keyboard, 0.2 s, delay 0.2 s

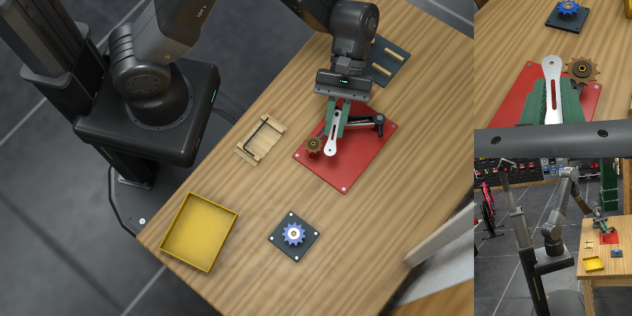R 109 1018 428, -19 58 -79, -97 0 24, 15. Camera 1109, -9 94 34, 100 9 0

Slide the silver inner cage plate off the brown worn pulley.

> d5 q8 x6
